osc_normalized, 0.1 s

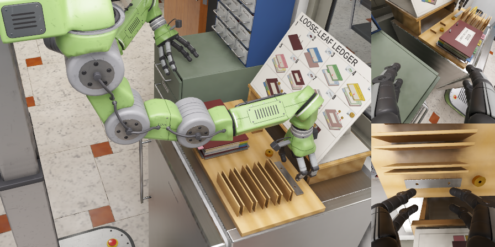R 644 -250 64, 14 0 -99, 1 100 0, 64, tips 19 -40 142, 18 40 141, -18 40 141, -18 -40 141. L 489 300 120, 35 -63 -69, -81 -58 12, 126, tips 18 74 147, 18 -74 147, -18 -74 147, -18 74 147. Base. Camera -52 -977 1015, 31 69 -65, 93 -37 5

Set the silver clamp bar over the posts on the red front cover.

[0.002, 0.000, -0.005, -0.002, -0.044, 0.000, -0.02, 0.000, 0.000, 0.000, 0.000, 0.000, 0.000, 0.000, 0.000, 0.000, 0.000, 0.000, 0.000, 0.000, 0.000, 0.000, 0.000, 0.000, 0.000, -1.00, 0.000, 0.000, 0.000, 0.000, 0.000, 0.000, 0.000, 0.000, 0.000, 0.000, 0.000, 0.000, 0.000, 0.000, 0.000]
